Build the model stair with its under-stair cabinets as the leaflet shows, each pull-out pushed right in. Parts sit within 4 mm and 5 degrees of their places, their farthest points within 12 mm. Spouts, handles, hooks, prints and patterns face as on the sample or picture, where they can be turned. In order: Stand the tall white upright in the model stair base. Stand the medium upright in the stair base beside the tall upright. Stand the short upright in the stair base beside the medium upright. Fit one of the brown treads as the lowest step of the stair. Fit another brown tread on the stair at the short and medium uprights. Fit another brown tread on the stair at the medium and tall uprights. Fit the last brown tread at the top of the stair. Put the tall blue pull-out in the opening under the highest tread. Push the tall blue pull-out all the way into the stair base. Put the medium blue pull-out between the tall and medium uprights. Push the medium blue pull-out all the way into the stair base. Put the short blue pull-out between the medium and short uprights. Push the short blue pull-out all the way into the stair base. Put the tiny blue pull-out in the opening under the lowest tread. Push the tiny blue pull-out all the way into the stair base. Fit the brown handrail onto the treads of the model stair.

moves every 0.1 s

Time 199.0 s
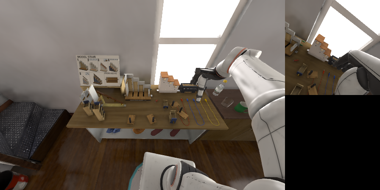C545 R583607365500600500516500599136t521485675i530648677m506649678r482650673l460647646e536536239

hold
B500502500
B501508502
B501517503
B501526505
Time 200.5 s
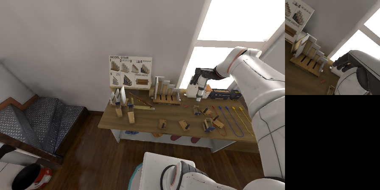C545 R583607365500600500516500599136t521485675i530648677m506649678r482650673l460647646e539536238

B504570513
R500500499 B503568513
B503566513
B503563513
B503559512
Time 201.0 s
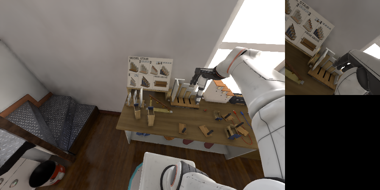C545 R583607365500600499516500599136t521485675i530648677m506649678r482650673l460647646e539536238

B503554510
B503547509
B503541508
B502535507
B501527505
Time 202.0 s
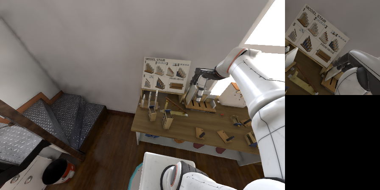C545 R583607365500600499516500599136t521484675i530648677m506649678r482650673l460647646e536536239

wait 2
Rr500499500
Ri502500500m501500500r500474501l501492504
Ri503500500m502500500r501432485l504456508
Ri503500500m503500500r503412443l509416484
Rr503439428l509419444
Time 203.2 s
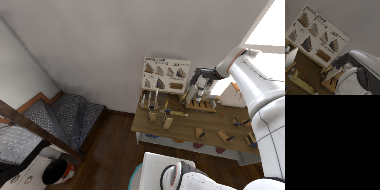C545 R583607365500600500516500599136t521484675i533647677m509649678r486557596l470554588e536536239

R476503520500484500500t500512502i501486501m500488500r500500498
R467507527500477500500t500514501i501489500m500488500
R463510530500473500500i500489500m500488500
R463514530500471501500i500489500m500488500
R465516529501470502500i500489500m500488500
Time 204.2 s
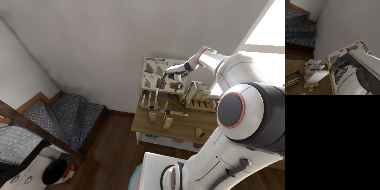C545 R548622392502600499426502567078t522511677i534609678m509611678r486557594l469555585e549537276

R469527524501471502500t500511500i500487500m500488500
R469530524500470502500t500511500i500494500m500488500
R469531523500472501500t500511500i500494500m500495500
R475527518501479501500t500511500m500495500
R484521511501486501500t500511500
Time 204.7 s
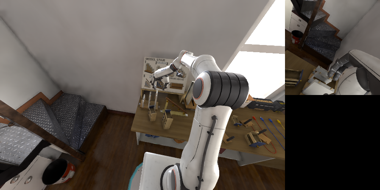C546 R531638404501600500402501522048t522528677i534596678m509598678r486557594l469555585e551549302

R494510504501493501500t500502499i500497499m500498499
Rt500512498i499493498m500493498r500501498l501501498
Rt500504500i500500499m501500500r500501500l501500500
Ri500502501m500501501r500500501
Rt500500501i500502501m500501501r500500501
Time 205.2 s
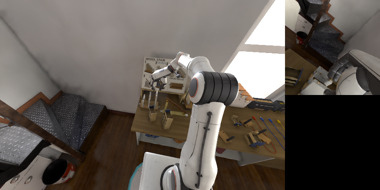C545 R529640406500600500401500516035t522537676i533594677m509594678r486557593l470555585e551551306

Rt501511497i499494499m500494498r500500497l500501497
Rt500501500i500501500m500501500r500500501l500500499
R501498498r500500501l500500501
Ri501504501m500504501l500499502
hold
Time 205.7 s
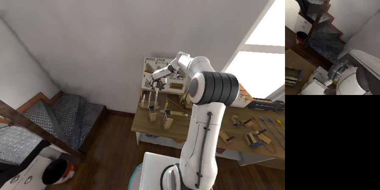C545 R530640406500600500401500516035t522538677i534595678m509595678r486557594l469555585e551551305

hold
hold
R500508498499500500500t500506500i500495500m500495500
R499517497
R499524498499501500500i500495500
R500526499t500504500i500494500m500495500
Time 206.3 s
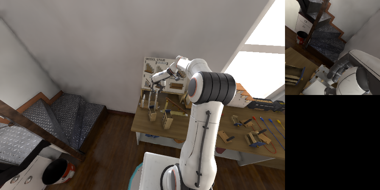C545 R529648405500600499401500517024t522544677i534589678m509590678r486557594l469555585e551552307

R500524499t500504500i500495500
R501519499i500494500m500495500
R501509499t500504500i500494500m500495500
Rt500504500i500494500m500495500
Rt499504500i500494500m500495500
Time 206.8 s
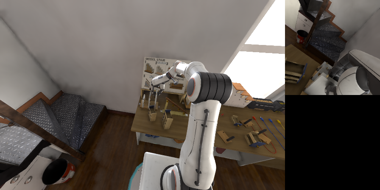C545 R529655405500600499401500517011t522549677i534581679m509582678r486557594l469555585e551554309

R500499498t499502500m500495500
Rt500499500i499499499m500495500
Rt501507498i499496498m500498499r500500499l501500499
Rt502517495i498493497m500496497r500500496l501501497
Rt503526491i498489496m499492495l501501496
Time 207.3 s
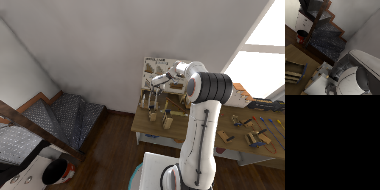C545 R529655405500600499401500517007t521551677i534578678m509580678r486557592l470556583e551554309

Rt503526491i497487496m499490495r500500496l501501496
Rm499489495r500500496l501501496
R501497499r500500496
R501490499r500501496l501501497
R501480499501502500500r500501496l500501497
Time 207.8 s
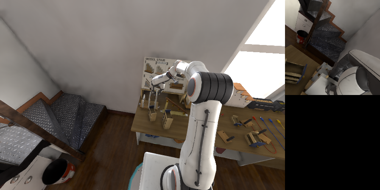C545 R529654405500600499401500517006t521551677i533578678m509579677r486557586l470557578e551553309

R507470497500510500500
R515463495500518500500r499501496l500501497
R524459497500524501500
R530457499500528501500r499501497l500501497
R533459501500530502500
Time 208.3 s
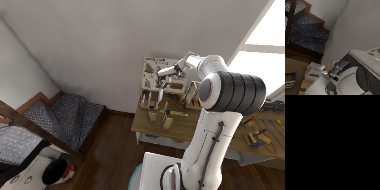C545 R540633405498600499416499555006t521551676i533578679m509579678r486559581l469559573e552544295

R533461501500530502500r500502498
R533463500500530502500
R532464499501530501500
R532466499501530501500
R531467499501530501500
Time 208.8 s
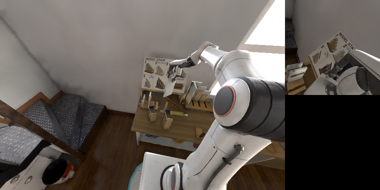C545 R556615406494600501454496589006t521551676i533578679m509579678r486560580l469559572e551538279

R532469499501531501500
R532470499501531500500
R533470499501530499500
R532471498501530499500
R533472498501530499500
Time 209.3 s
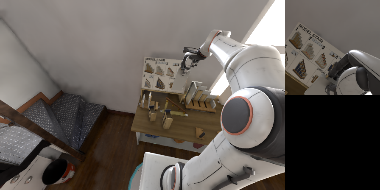C545 R573600406493600506511494599006t521551676i533578679m509579678r486560580l469559572e548536269

R534474498500530498500
R536474498499531498500
R536476497499530498500
R537478497498530498500
R539480496498530498500
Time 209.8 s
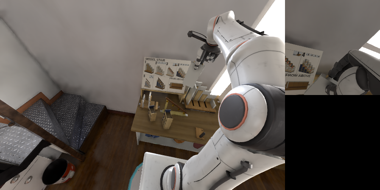C545 R595585406498600509567495574006t521551676i533578679m509579678r486560580l469559572e549536272

R541484496497530498500
R543489495496530499500
R545497494496530500500
R546505493497531500500
R543518494497530500500
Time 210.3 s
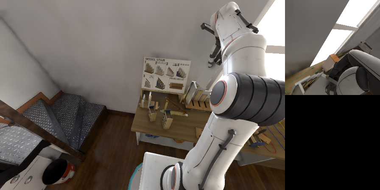C545 R619583403501600505597498526006t521551676i533578679m509579678r486560580l469559572e555542288

R539531496496530500500
R530544502496529501500
R521550507497526501500
R512546512498516500500
R505535514
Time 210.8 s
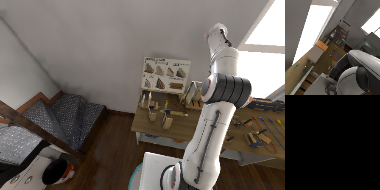C545 R631606406500600501599500484006t521551676i533578679m509579678r486560580l469559572e563554307

R501519509
hold
R499498498500500500500
hold
hold
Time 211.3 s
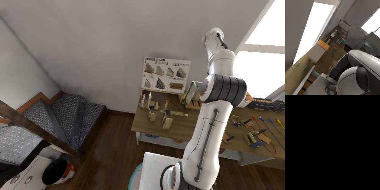C545 R632609408500600501599500484006t521551676i533578679m509579678r486560580l469559572e563557310

hold
hold
R499499499
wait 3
R498500502501502499500
R497500506502503498500
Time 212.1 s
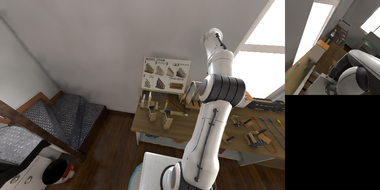C545 R631610409501600501598499483006t521551676i533578679m509579678r486560580l469559572e563557310

R497500508503503498500
R498500508503502498500
R498501506
R498503505
R498504502
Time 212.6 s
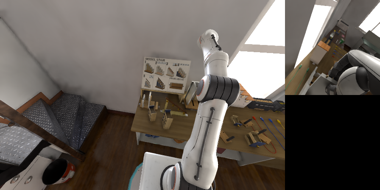C545 R630611413503600504598498480006t521551676i533578679m509579678r486560580l469559572e563559313

R498505500
R498505499
R499508499
R500510500500501499500
R500512500
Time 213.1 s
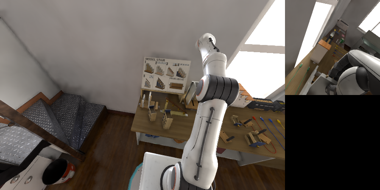C545 R630615413504600504598497480006t521551676i533578679m509579677r486560580l469559572e562559313

R499517502498501500500
R499525503
R499530504498500501500
R499529502
R500528501
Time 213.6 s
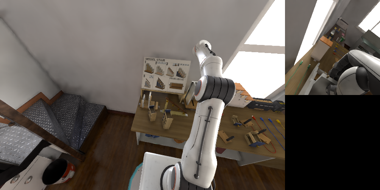C545 R630626414504600502598497479006t520551676i533578678m509579677r486560580l469559572e563562316

R500529501500500500500
R500529501
R500530501
R500530501
R500529501
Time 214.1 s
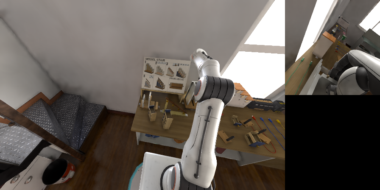C545 R630637414504600502598496479006t519551676i533578678m509579677r486560580l469559572e563562317

R500529501
R500529501
R500520501t506524491i498488495r500501499
hold
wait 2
R499505501500501500500
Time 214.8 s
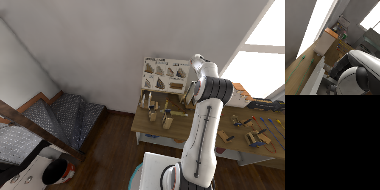C545 R630646414504600502598497479006t520551676i534578678m509579677r486561579l469559572e563563318

R499507502
R499509502500501500500t507524492
R500511501
R500514501
R500515501
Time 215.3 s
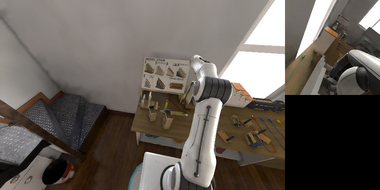C545 R630649414504600502597496477006t520551676i534578678m509579677r486561579l469559572e564564318

R500515502
R500515502
R500516501
R500515501
Rt504525491i497488495
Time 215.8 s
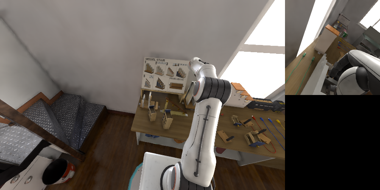C545 R630652414503600503597498477006t519551676i534577678m509579677r486561579l469559572e564565319

R499514502
hold
hold
R499516501
R500519501
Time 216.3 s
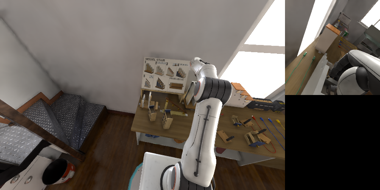C545 R630653415501600503597499477006t518551676i533577678m509579677r486561579l469559572e565565319

R499519501498500497500
hold
hold
R499508500499500498500t503513497i499494498m500495498
R499500499500500499500t501500500i500500501m500499500
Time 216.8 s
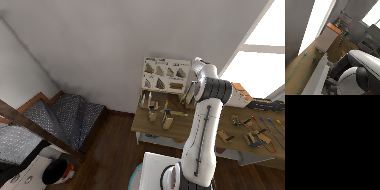C545 R630653414500600504597501477006t518551676i533577678m509580677r486561579l469559572e565565319

R500498499500500499500t500499500i500501500m500501500
R500496499t500499500i500501500m500501500
R500488499t500499499i500502499m500502499
R501477498t500498499i500503499m500503499
R503464496t502492500i500511500m500509500r500500504l501498504
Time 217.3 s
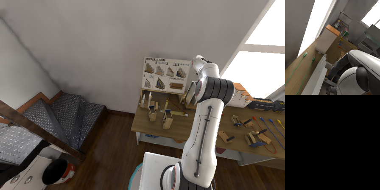C545 R630650414500600504597501477011t518548676i533580678m509582677r486561579l469559572e564564317

R504455495t503486500i500514500m500512500r500498505l500498504
R496453495t503490501m500510501r500497510l501498508
R484460495t502496500l501498506
R467468496t501501500i501502500r500500505l500500505
R454477496m500501500r500500503l500500502
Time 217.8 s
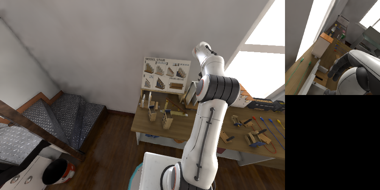C545 R626628412501600504597500477036t521536676i533594678m509594678r486558589l470556581e561558312

R444487497499499500500r500500503l500500503
R441495498498498500500
R441501498498498501500r500499502
R440505498498498501500l501500501
R441508498498498501500
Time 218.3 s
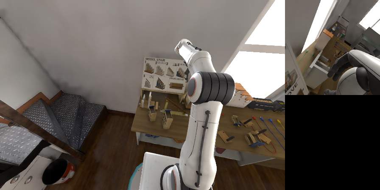C545 R593624410501600502598499480036t521538676i534595678m509595678r486557593l469556584e549552307

R441511499498497501500
R442513499
R442515498499498502500
R443516498
R444517498
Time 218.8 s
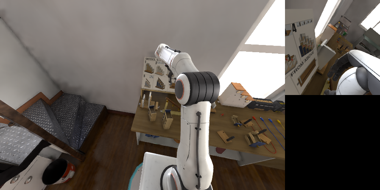C545 R562630410501600501599499484036t521538676i534595678m509595678r486557593l470556584e538552307

R444519498
R444520497
R446521497
R447523497
R448526496
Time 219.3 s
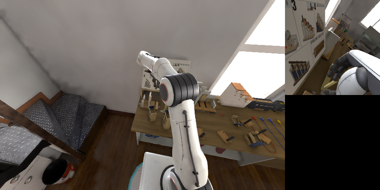C545 R535640408501600501599499484036t521538676i534595678m509595678r486557593l470556584e527557311

R452525496
R466519497
R481513498
R494506498
hold
